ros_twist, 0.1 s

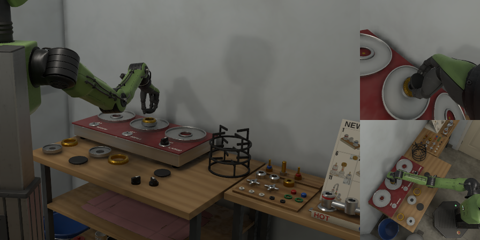R 723 -341 958, -1 0 -100, 91 -42 -1, 47, tips 16 16 124, 24 78 125, 6 79 125, -10 42 56. Base. Camera -1319 -641 1559, 95 7 -30, 8 -100 2

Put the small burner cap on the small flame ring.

twist: {linear: {x: 0.003, y: -0.004, z: -0.002}, angular: {x: -0.04, y: -0.02, z: 0.01}}
gripper: {position: 0.033}
thumb: {thumb_x: 0.000, thumb_y: 0.000, thumb_z: 0.000}
index: {index_x: 0.000, index_y: 0.000, index_z: 0.000}
middle: {middle_x: 0.000, middle_y: 0.000, middle_z: 0.000}
ring: {ring_x: 0.000, ring_y: 0.009, ring_z: -0.011}
cmd_vel: {linear: {x: 0.000, y: 0.000}, angular: {z: 0.00}}
